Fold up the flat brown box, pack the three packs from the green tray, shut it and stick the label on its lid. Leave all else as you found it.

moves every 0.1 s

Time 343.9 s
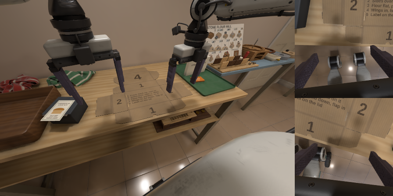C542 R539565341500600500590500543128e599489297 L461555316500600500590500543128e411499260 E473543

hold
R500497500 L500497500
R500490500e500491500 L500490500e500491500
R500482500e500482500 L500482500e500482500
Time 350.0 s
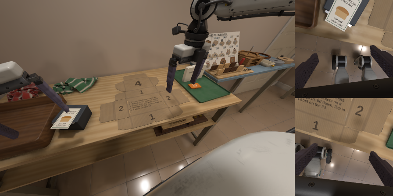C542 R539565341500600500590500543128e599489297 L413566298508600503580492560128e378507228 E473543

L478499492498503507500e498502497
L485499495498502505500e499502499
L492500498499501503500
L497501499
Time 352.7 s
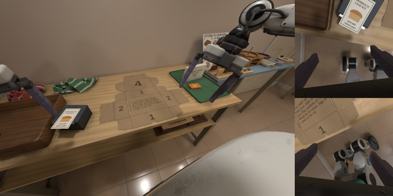C542 R550566328463592486587529460128e622507279 L406566295500600500582500558128e377508226 E473543

R487504484487513509500e510526498
R484502483486512509500e507526501
R481501482485510508500e505527504
R479500482484508507500e503526507
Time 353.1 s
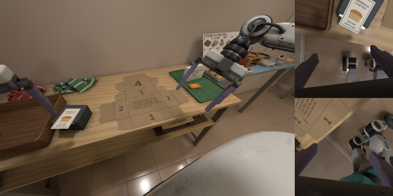C542 R543567321447582477573530439128e625519279 L406566295500600500582500558128e377508226 E473543

R477499482484506506500e500525511
R476498483485505505500e498524513
R475498486486502504500e495522517
R474498489488500503500e491520522
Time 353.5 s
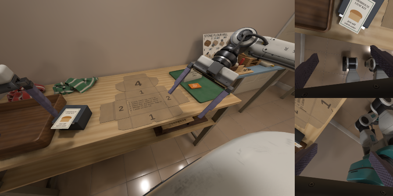C542 R532566314439570463566520428128e624529285 L406566295500600500582500558128e377508226 E473543

R474500493491498502500e488519524
R474502497495496500500e484514527 Le500501500
R474504501498495498500e480509531
R470506504501493496500e474503535 Le500500500
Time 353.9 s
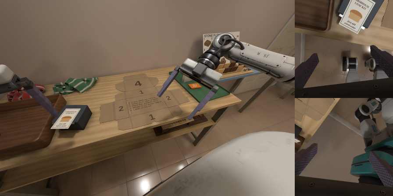C542 R521567313440566454570514430128e618536297 L406566295500600500582500558128e377508227 E473543

R472508506503493495500e473497533
R476507508505494494500e473491528 Le500500500
R478507509507494492500e471486526
R480506511509495491500e471482523
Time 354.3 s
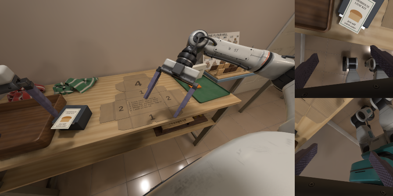C542 R510570316453574452578510438128e605533311 L406566295500600500582500558128e377508226 E473543

R483506512510496490500e472478519
R486504513510496490500e474476515
R489503515511497490500e474473512 L500499500
R493502517512498489500e476471508
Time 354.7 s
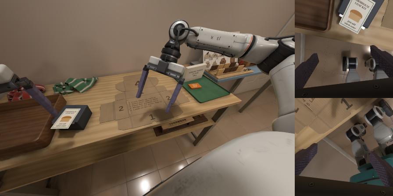C542 R503572322469587462583506445128e593522318 L406566295500600500582500557128e377508226 E473543

R496500518512499490500e478471504
R498498519512500490500e480472501
R499496520512501491500e481472499
R501494519511501491500e483475498
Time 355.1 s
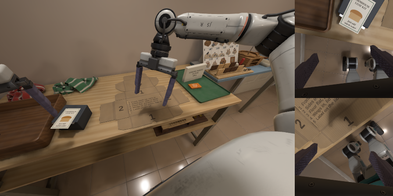C542 R502571331484596478584502446128e584509319 L406566295500600500582500558128e377508226 E473543

R502493518510501492500e486479497
R503493517510501493500e488480495
R504493516509501494500e490481494
R504493514507501495500e492484495
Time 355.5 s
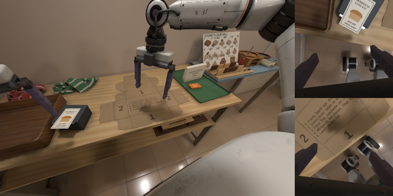C542 R504568338495600492583500445128e578500318 L406566295500600500582500558128e377508226 E473543

R503494511506501496500e493487496
R502495508505501497500e495491496
R502496506503501498500e497494497
R501498503502501499500
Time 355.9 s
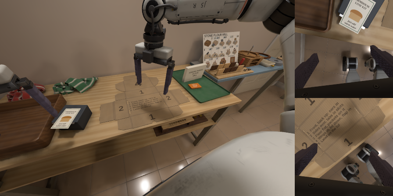C542 R505566342500600499582500443128e576496316 L406566295500600500582500558128e377508226 E473543

hold
hold
hold
B496500495
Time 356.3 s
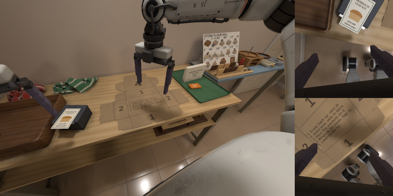C542 R505566342500600500582500443128e576495316 L406566295500600500582500558128e377508226 E473543

B486500483
B473501467
R503499499 L502498499 B460502453
R503499499 L502499500 B451502442
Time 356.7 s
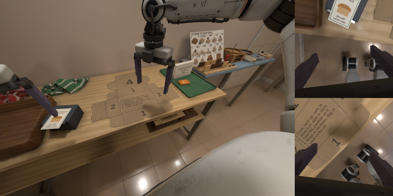C542 R505566342500600500582500443128e576495315 L406566295501600500582500558128e377508226 E473543

B445503435
B443504431
B443504431
B446503434
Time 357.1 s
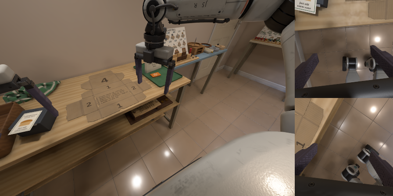C542 R506566342500600500582500443128e576496316 L406566296500600500582500558128e377508227 E473543

L500500500 B451503441
B460502452
L499500500500500500500 B471501465
L498501501 B484501480
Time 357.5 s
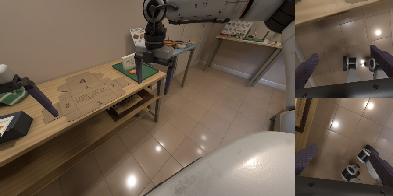C542 R505566343499600501582501443128e576496316 L406566296500600500582500558128e377508227 E473543

R498501501 B497500492
L498502500 B511500493
B524500484
B537499474
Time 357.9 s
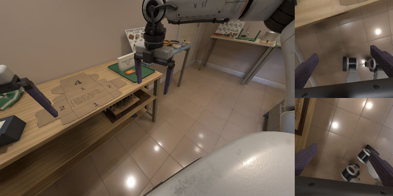C542 R505566342500600501582501443128e576495316 L406566296500600500582500558128e377508227 E473543

L500500502 B547498466
B554498460
B559498456
B560497455
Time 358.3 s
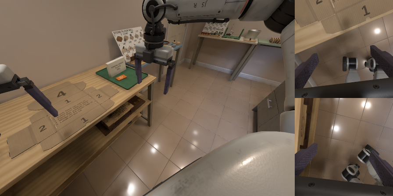C542 R505566342500600500582500443128e576495316 L406566296500600500582500558128e377508227 E473543

B558497457
R501500500 L501500500 B553498461
B545499467
B535499474
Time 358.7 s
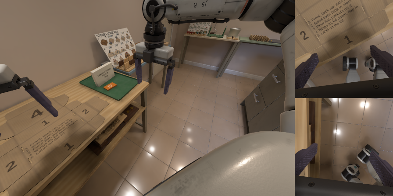C542 R505566342500600500582500443128e576495315 L406566295500600500582500558128e377508226 E473543

B523499483
R500499499 L500499498 B510500493
B503500506
B504500520
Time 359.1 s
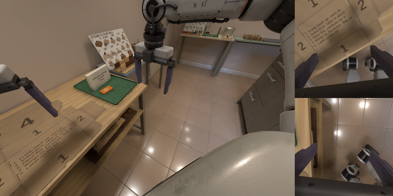C542 R505566342500600500582500443128e576495316 L406566295500600500582500558128e377508227 E473543

B509500534
R498501501 B514501547
L499501500 B518501557
L499500499500499500500 B520501565
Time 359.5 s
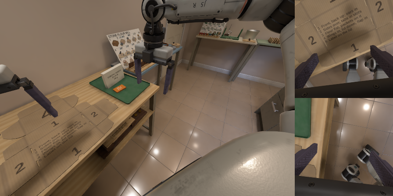C542 R505566342500600500582500443128e575495316 L406566295500600500582500558128e377508226 E473543

R499500501500499500500 L499500499 B521501570
B521501572
B521501570
B519502564
